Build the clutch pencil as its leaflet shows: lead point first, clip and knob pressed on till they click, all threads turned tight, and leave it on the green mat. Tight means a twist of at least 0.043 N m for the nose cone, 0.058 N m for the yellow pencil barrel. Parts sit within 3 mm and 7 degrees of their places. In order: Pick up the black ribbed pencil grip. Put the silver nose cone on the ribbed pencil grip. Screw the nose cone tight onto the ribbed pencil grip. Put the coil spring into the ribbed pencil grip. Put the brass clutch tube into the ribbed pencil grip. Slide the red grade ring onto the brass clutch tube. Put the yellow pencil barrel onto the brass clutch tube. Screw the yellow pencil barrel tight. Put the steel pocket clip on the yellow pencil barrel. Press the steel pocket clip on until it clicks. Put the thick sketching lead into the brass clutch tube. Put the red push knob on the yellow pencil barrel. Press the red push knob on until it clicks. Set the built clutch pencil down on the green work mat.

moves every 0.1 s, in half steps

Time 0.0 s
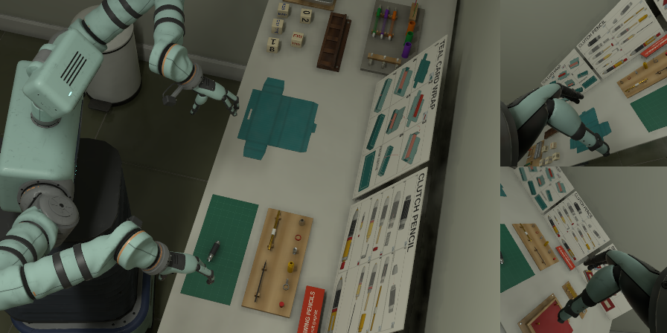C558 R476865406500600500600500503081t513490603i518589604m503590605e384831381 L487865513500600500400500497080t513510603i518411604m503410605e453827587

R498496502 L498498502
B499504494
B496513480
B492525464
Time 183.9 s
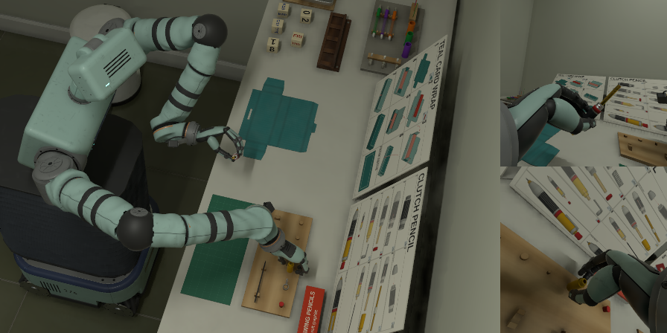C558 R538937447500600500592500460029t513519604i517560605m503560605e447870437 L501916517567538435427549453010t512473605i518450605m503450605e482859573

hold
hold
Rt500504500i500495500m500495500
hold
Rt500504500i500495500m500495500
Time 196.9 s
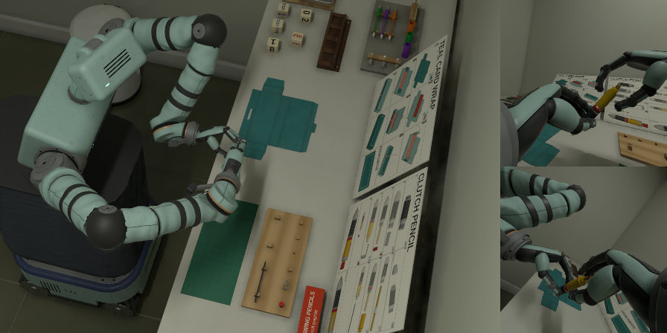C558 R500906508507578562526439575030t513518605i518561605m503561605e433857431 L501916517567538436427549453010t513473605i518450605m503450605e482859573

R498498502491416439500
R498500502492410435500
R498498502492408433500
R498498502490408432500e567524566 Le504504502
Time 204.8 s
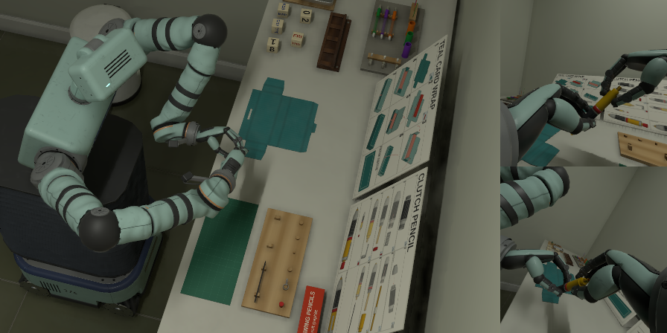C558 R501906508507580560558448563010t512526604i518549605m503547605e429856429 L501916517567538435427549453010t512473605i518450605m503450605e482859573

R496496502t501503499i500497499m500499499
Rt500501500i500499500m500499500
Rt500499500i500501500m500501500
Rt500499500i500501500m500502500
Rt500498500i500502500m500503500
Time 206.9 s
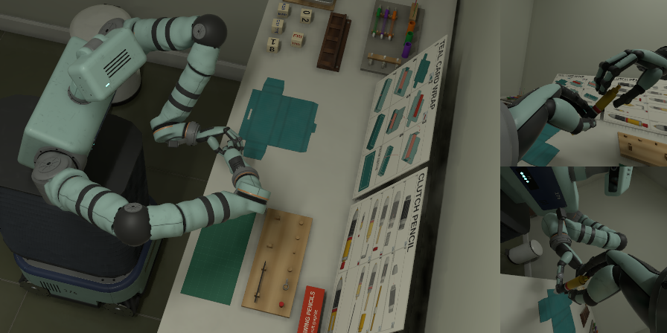C558 R501906507508580560444454569030t513518604i517560605m503560605e445866438 L501916517567538436427549453010t513473605i518450605m504451605e481859573

R498496504490408432500
R498496504490408432500
R497496506490408432500e534488570
R497496506490410432500
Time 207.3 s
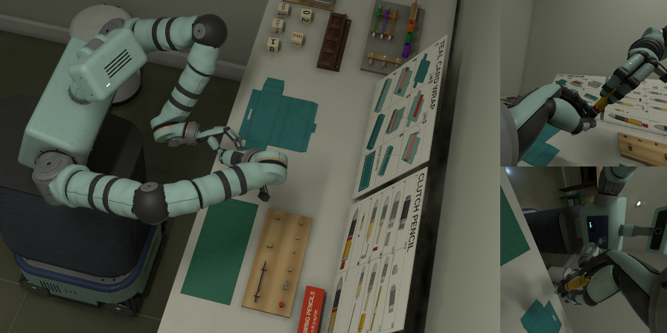C558 R501906508508579560401500513030t513518604i517560605m503560605e454866451 L501916517567538435427549453010t513473605i518450605m503451605e481858573

R495496505490410432500
R496496504488408432500e492458535
R496496502488408430500
R496496502490408430500
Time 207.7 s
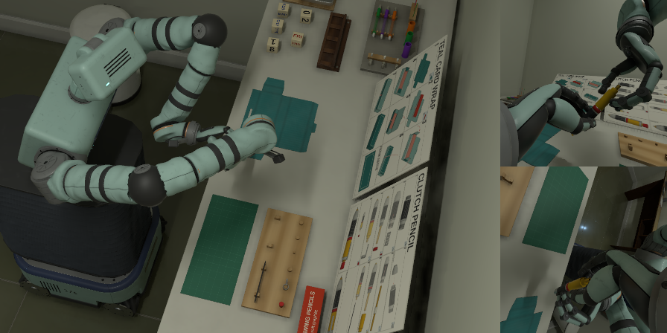C558 R501906508507579560428546448030t513518604i517560605m503560605e452857457 L501916517567537435427549453010t513473605i518450605m503451605e481858573

R498496500490410432500
R498496500490410432500
R498496502490410432500
R496494502490410432500
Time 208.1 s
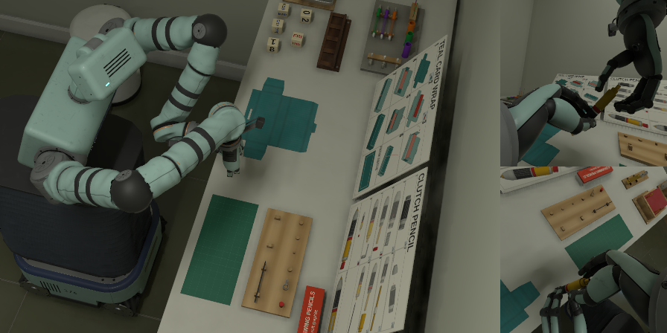C558 R501906508507580560496560420030t513518604i517560605m503560605e445851450 L501916517567538435427549453010t513473605i518450605m503451605e481858573

R496496500492410433500
R498496500492410433500e459514437
R498496500494412433500
R498498502494412433500
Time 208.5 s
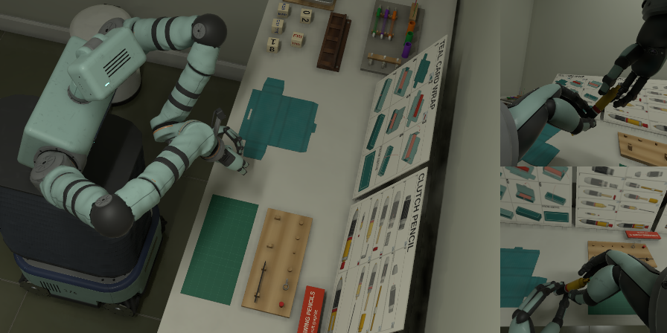C558 R501906508507580560581530450030t513518604i517560605m503560605e435854436 L501916517567538435427549453010t513473605i518450605m503451605e481858573

R498498500494414435500
R498498500493422443500
R498498500495444457500
R500498500499466474500
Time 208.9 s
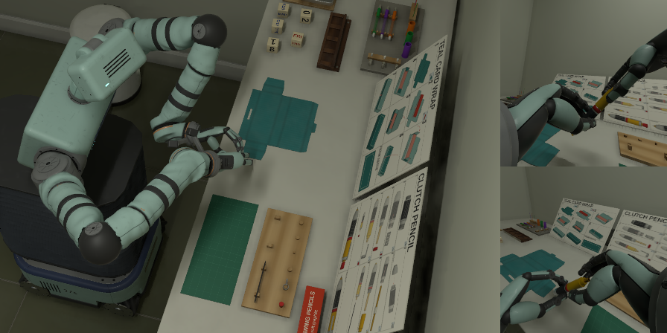C558 R500906508508580559600493497030t513518604i517560605m503560605e429863425 L501916517567538435427549453010t513473605i518450605m503451605e481859573

R500500500501482488500
hold
R498498502
hold
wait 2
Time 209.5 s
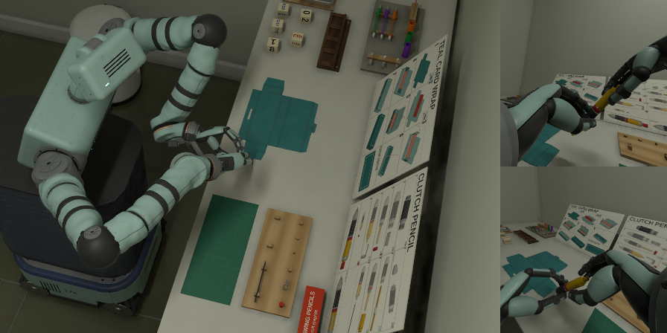C558 R501906508507580560599490502030t513518604i517560605m503560605e428865423 L501916517567538435427549453010t513473605i518450605m503451605e481858573

hold
R500496504500496500500t500505500i500496500m501495500
R502496504500492500500e504494504
R500498502500494500500t500505500i500496500m500495500e504496504
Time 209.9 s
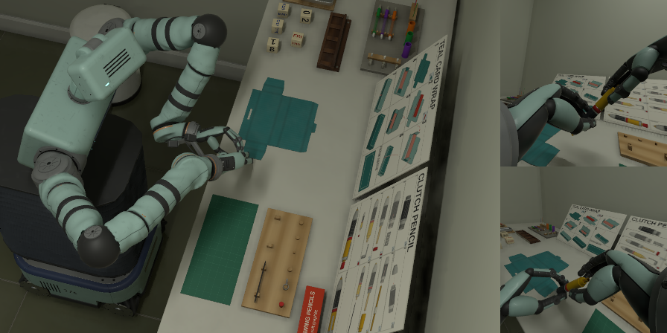C558 R501906508505580560599490505024t513521604i517558605m504557605e428864424 L501916517567538435427549453010t513473605i518450605m503451605e481859573

Rt500504500i500495500m500495500
Rt500504500m500495500
Ri500495500m500495500
Rt500504500i500495500m500495500
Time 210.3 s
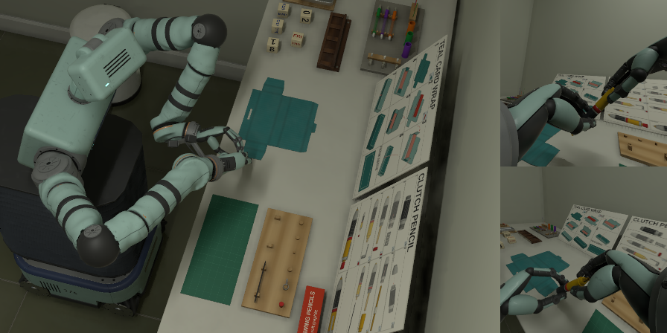C558 R501906508505580560599490506014t513525604i517553605m504551605e428864424 L501916517567538435427549453010t513473605i518450605m503451605e481858573

Rt500504500i500495500m500495500
Rt500499500i500498500m500495500
Ri500500499m500495500 Lt501479492
R500496502500502500500t500504499i500497499m500499499
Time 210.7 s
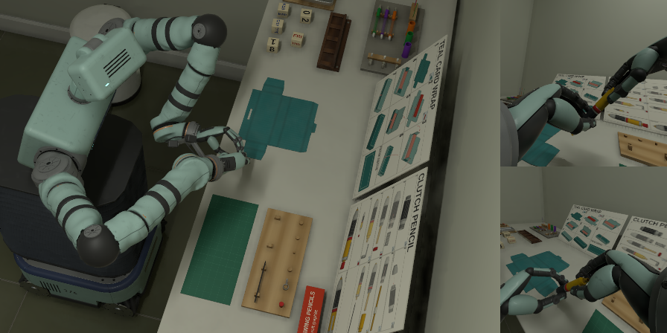C558 R501906508505580560599490506012t513524605i517550605m503546606e428864424 L501916517567538435427549453010t513473605i518450605m503451605e481859573

R498496502499512508500t500510498i500495499
R498498504502528520500t500509498i500496499
R498498504504552537500t501506498i500497499
R498496504504570551500i500496499m500498499
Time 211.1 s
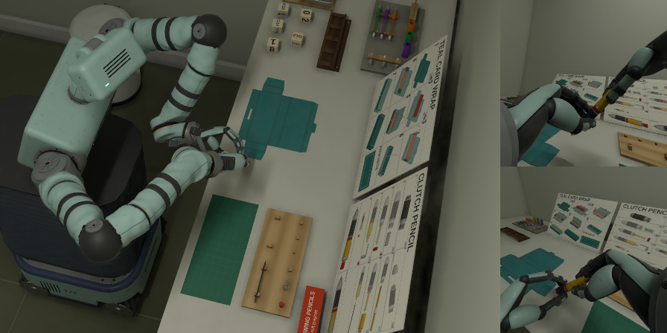C558 R501906508505580560599506484010t512527604i518550605m503548605e430861427 L501916517567538436427549453010t512473605i518450605m503451605e481859573

R498496504505580559500t502506499
R498496504505584563500t502507499i499495499e538454567
R498496504505586563500t502508498i499495498
R498498504505586563500
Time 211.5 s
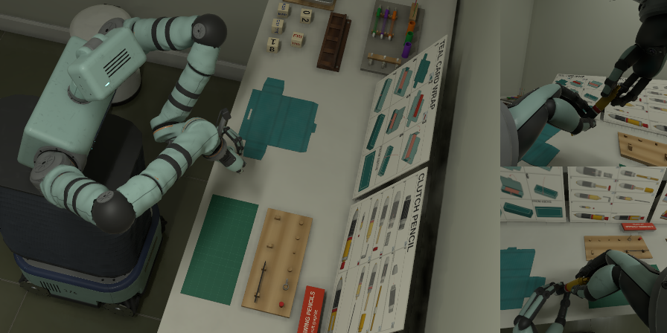C558 R501906508506579561559546433010t512527605i518550606m503548605e437852439 L501916517567537436427549453010t512473605i518450605m503451605e481858573

R498498502507586563500
R498496502507586563500i500494498
R498496504507584563500
R498498504507584563500
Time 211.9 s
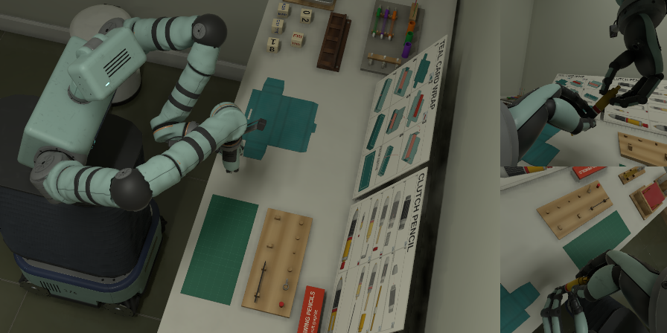C558 R501906508507580560481560422009t513527604i518550605m503548605e446851452 L501916517567538436427549453010t512473605i518450605m503451605e481858573

R498498502507582561500
R498498502509582561500
R498496502509584561500
R498498502509584561500
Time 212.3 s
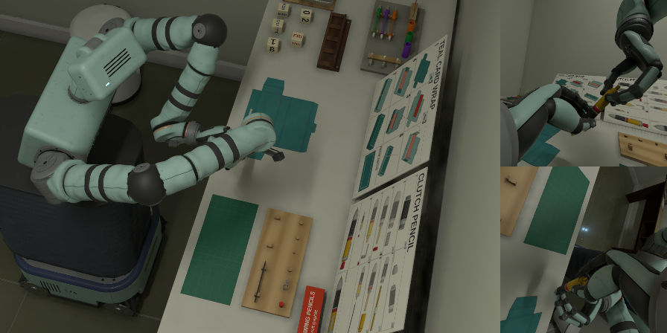C558 R501906508508580560423543453009t513527604i518550605m503548605e453857457 L501916517567538436427549453010t512473605i518450605m503451605e481858573

R498498500509582561500e521540494
R498498500509582561500
R496498502509582561500
R496498500509582561500
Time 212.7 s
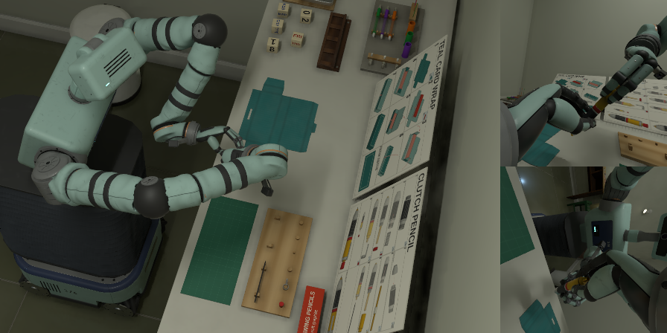C558 R501906508507580559403493521009t513527604i518550605m503548605e454865452 L501916517566538435427549453010t513473605i518450605m503451605e481858573

R498498500509584561500e480516447
R498498500511584560500
R496498502509584559500
R496498502509584561500e454492448
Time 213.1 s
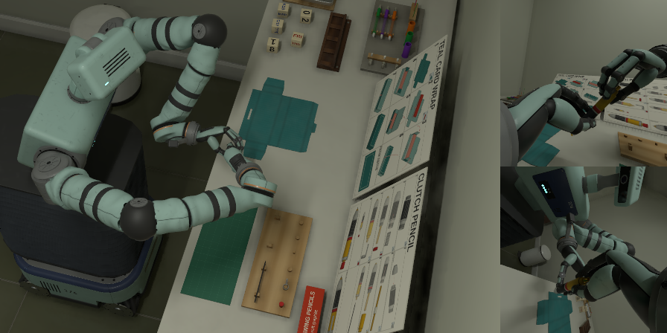C558 R501906508507580559447453571009t513527604i518550605m503548605e447866440 L501916517567538435427549453010t512473605i518450605m503451605e481858573

R498496502509584559500
R498498500509584559500
R496496500509582559500e449472472
R496498502508576555500
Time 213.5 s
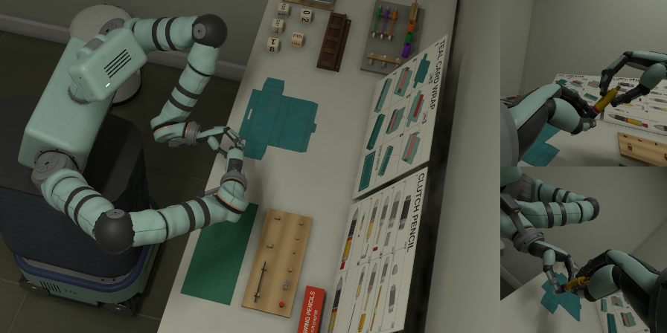C558 R501906508506580560523440577009t513527604i518550605m503547605e435860431 L501916517566538435427549453010t513473605i518450605m503451605e481858573

R496498502503558541500
R496498502501536526500
R498498502501518512500
hold
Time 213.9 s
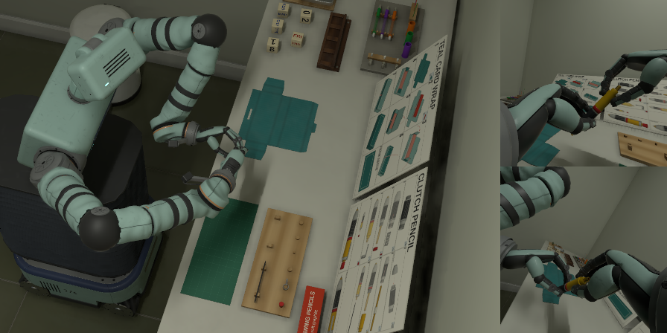C558 R501906508507580560558448563009t513527604i518550605m503547605e429856429 L501916517567538435427549453010t512473605i518450605m503451605e481859573

hold
hold
Rt501503499i500497499m500499500
Rt499500500i500499500m500499500
Rt500499500i500501500m500501500
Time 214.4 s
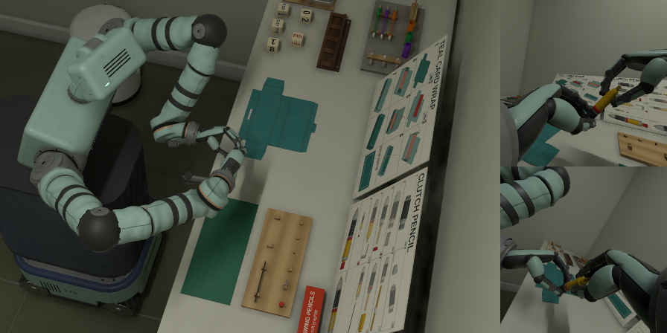C558 R501906508507580560558448563010t513526604i518550605m503548605e429856429 L501916517567538435427549453010t512473605i518450605m503450605e481858573

Rt500499500i500502500m500502500
Rt500498500i500503500m500503500
Rt500497500i500503500m500503500
Rt500492500i500508500m500511500
